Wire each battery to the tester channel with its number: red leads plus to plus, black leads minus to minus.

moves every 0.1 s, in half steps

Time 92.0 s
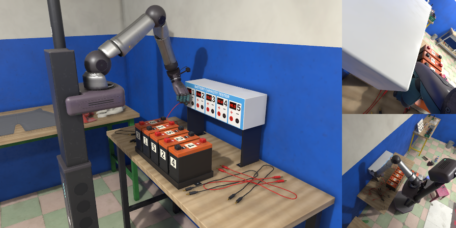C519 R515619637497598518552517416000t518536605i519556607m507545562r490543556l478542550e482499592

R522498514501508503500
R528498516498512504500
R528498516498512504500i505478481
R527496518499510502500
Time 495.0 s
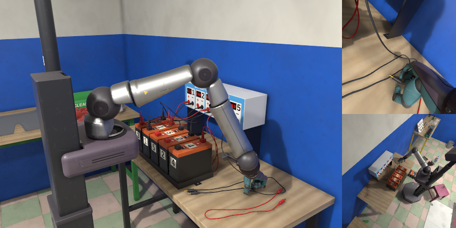C519 R578675500495600505565500576011t517529606i518565608m506543574r490540566l479539559e525546480

R487498486
hold
R500500500
R506502507
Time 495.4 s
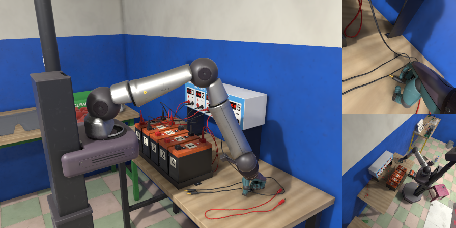C519 R577675498495600505565500576011t517529606i518565608m506543574r490540566l479539559e525546479

R506504507
R502506505
hold
hold
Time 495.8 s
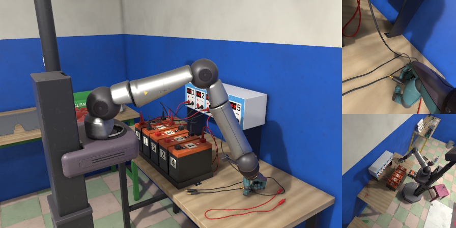C519 R578676499495600505565500576011t517529606i518565608m506543574r490540566l479539559e526547479

hold
R498500499
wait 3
Rt500505500i500495500
hold
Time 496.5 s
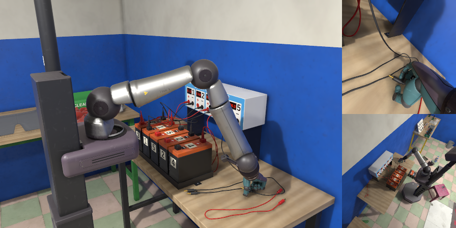C519 R578677499495600505565500576007t517531606i518563608m506543574r490540566l479539559e526547479

Ri500495500
Ri501495500
Ri501495500
Rt501501500i501495500
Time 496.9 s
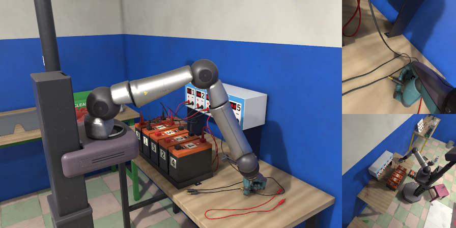C519 R578677499495600505565500576002t517534606i519558608m507543574r490540566l479539560e526547479

Rt501502498i501496498
R498500499t502512493i502489493m500500497r500500497l500501498
R498502499t503521487i504482486l500500497
Rt503523486i504480485m500500497r500500497
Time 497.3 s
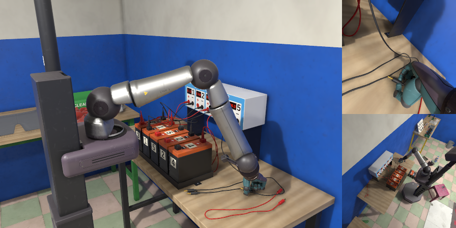C519 R578677499495600505565500576000t518535605i519556607m507543572r490540564l479539558e526547479

R497502501t503523486i505479485m500500497r500500497l501500498
R497504501m500500497r500500497l501501498
R497502501i505478484m500500497r500500497l501501498
Rm500500497r500500497l500500498
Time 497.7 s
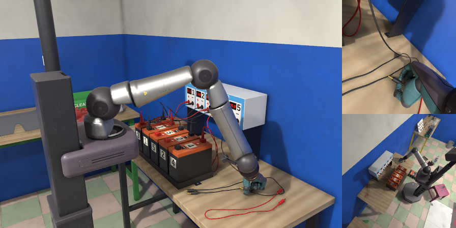C519 R578677499495600505565500576000t518536605i519556607m507543568r490540560l479540555e526547479

Rm500500497l500500498
Rm500500497r500501497l500500498
hold
Rm500501498l500501498
hold
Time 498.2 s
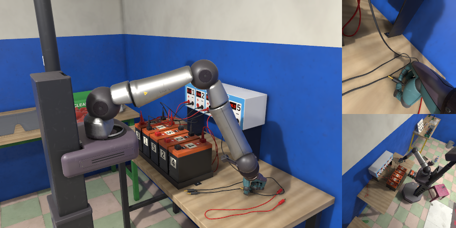C519 R578677499495600505565500576000t518536605i519556607m507544564r490541557l479541552e526547479

Rm500501498r499501499
hold
R498500499
R497490501r500501499l500501500
R497476501
R499446502
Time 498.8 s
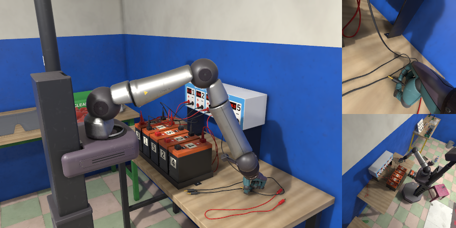C519 R578676499495600505565500576000t518536605i519556608m507545563r490542556l478542551e525546479

R499416502498498499500
R502380505496496498500
R504352510495494496500
R507334518493492495500
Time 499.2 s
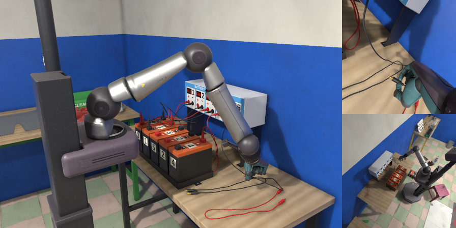C519 R579657500496600503563500577000t518536605i519556608m507545563r490542556l478542551e521534483

R507326525492488492500e429382539
R506326531491488492500e422388541
R504326536491486490500
R500326546489486489500
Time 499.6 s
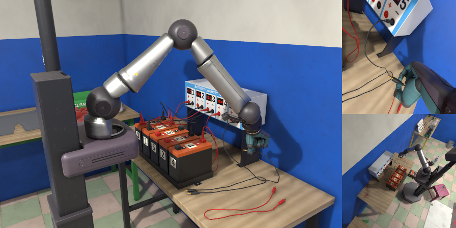C519 R580630505501600498558501581000t518536605i519556608m507545563r490542556l478542551e509516489

R498328551488484486500
R492332560484482480500
R487338566481482473500
R480344574477482466500i506478482r500501500
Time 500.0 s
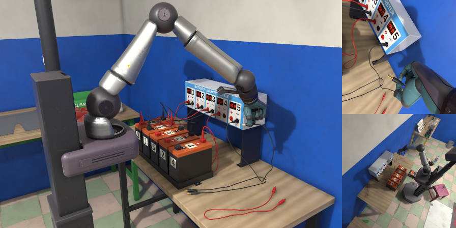C519 R580605514513599490551502586000t518536605i519556608m507545563r490542556l478542551e493502495

R472350582477480462500e379430518
R465358587477480458500
R457368591476478453500
R449380596478478449500
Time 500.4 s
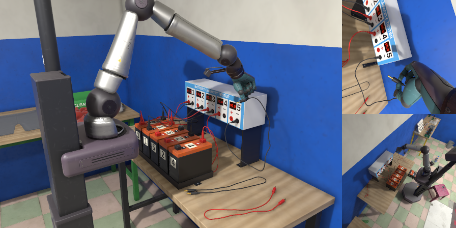C519 R575583527537591481541502591000t518536605i519556608m507545563r490543556l478542551e474492498

R440392601480476446500
R430408605482476445500
R420424607482474445500
R409444607484474445500
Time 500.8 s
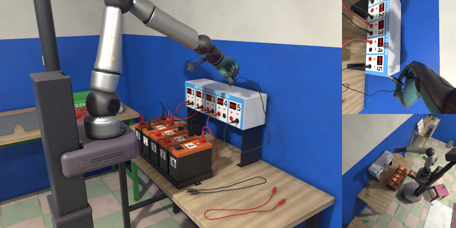C519 R566568543564574479530501596000t518536605i519556608m507545563r490543556l478542551e457486495

R402462604488474445500
R393484600490474448500
R387504593493476449500
R382526585494476452500
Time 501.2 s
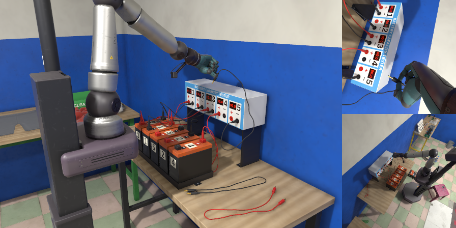C519 R550565559584552486517500599000t518536605i519556608m507545563r490543556l478542551e449484492

R380546578497478455500
R382566568498478458500e504514558
R384582558501480461500
R390596545502482464500
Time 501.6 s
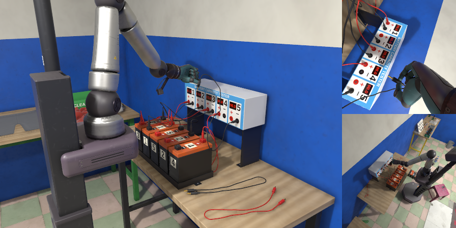C519 R532575570595532496505498600000t518536605i519556608m507545563r490543556l478542551e449486499

R396610536502486468500t502522486
R407622526502490470500e504580665
R417632517501494472500e495608680
R431634508500496474500e490626678
